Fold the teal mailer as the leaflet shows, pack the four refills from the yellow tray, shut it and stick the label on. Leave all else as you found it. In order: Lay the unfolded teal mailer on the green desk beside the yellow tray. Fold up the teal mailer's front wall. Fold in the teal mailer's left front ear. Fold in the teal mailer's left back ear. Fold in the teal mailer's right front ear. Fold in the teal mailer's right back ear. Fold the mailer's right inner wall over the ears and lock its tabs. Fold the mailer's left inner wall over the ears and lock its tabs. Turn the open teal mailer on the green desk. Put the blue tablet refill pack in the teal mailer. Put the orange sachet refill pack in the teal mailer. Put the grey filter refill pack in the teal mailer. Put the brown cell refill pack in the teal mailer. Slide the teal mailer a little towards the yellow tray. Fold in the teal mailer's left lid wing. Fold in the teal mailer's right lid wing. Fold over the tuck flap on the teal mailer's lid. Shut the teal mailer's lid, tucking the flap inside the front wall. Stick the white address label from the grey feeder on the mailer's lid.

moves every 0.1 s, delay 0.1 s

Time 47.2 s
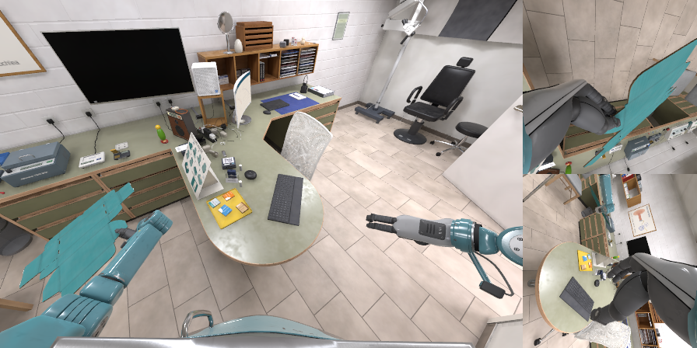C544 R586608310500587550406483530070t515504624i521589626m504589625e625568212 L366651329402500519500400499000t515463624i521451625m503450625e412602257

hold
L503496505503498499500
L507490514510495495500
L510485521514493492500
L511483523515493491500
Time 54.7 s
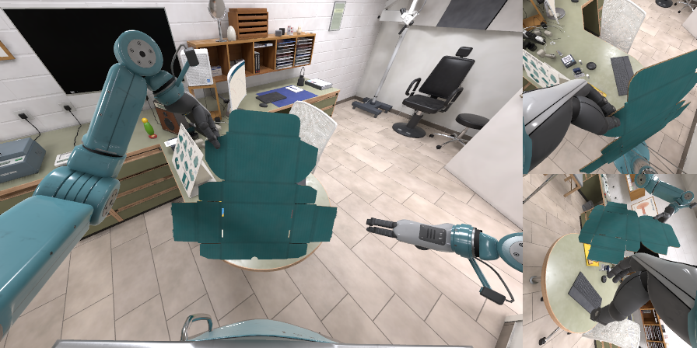C544 R586610308500587550406483530070t515504624i521589626m504589625e620576209 L470561344550573452500445416000t515462624i521451625m504450625e416560300

R500521500e499522501 L500521500e499521501
R500521500e499522501 L500521500e499521502
R500522500e498523500 L500521500e499522502
R500522500e498523500 L500522500e499522502
R500520500e498523501 L500521500e499521502
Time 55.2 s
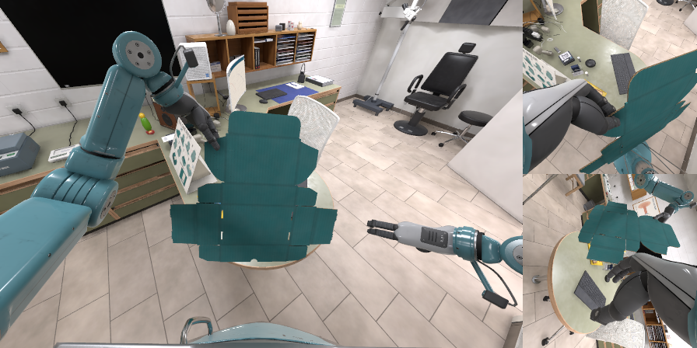C544 R586610306500587550406483530070t515504624i521589626m504589625e619577208 L470561343550573452500445416000t515462624i521451625m504450625e415560299

R500519500e499522501 L500519500e499520503
R500521500e498523501 L500521500e498521503
R500523500e498523500 L500523501e498522502
R500521500e498522501 L500521501e499522503
R500521500e498523501 L500520500e499521503
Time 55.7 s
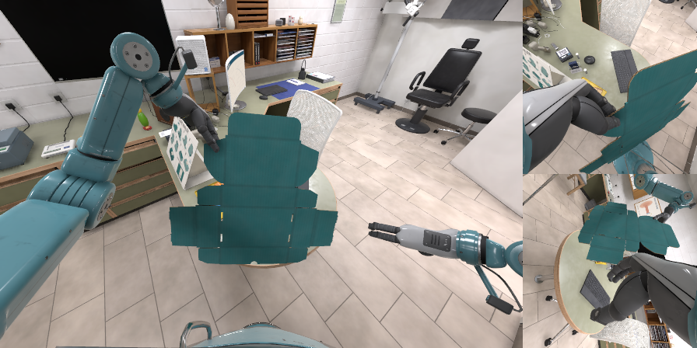C544 R586610304500587550406483530070t515504624i521589626m504589625e618577206 L470561341550573452500445416000t515462624i521451625m504450625e414560298

R500522500e498523501 L500521499e498522503
R500523500e497523501 L500522500e497523503
R500521500e498523500 L500521500e498522503
R500521500e498523501 L500521500e498522503
R500522500e497523501 L500522500e497523503
